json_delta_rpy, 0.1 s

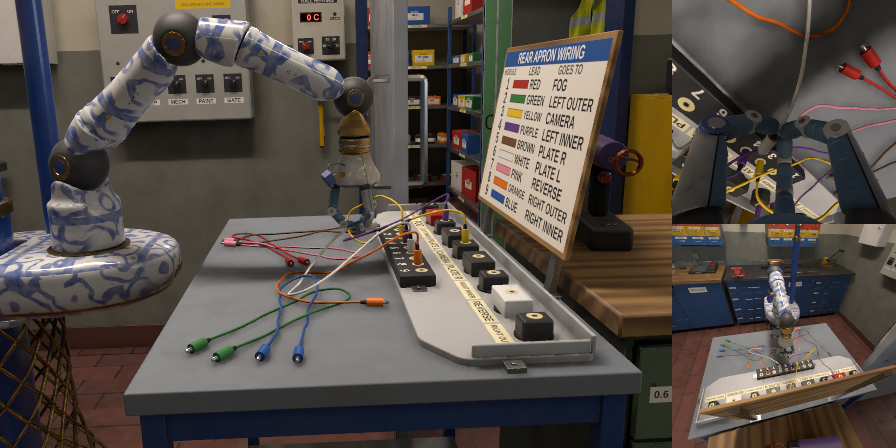R 600 -88 918, 0 1 -100, -40 92 1, 4, tips 0 -15 132, 2 2 132, -11 7 132. Base. Camera 518 -1267 1203, 3 97 -22, 100 -4 -3

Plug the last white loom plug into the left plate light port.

{"arm": {"position": {"x": 3.6, "y": 0.9, "z": 15.1}, "rotation": {"roll": 1.6, "pitch": -1.2, "yaw": -5.9}, "grip": 0.00}}
